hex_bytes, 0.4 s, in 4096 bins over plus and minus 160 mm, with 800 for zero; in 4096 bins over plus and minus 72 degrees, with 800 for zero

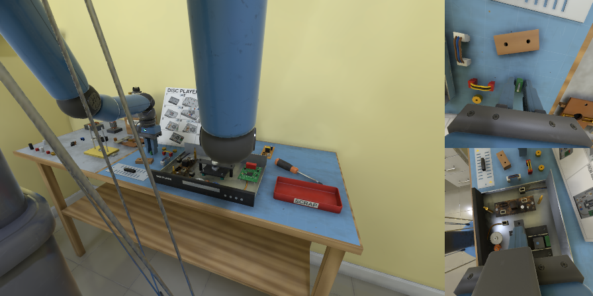R -54 323 690, -50 85 19, 35 0 94, 0. L -321 415 846, 0 100 -1, -94 0 35, 22. Base. Camera 436, 0 43 90, 100 -1 0

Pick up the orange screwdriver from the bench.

800800800800800800FFF80274F6E47F57D682BC56800800800
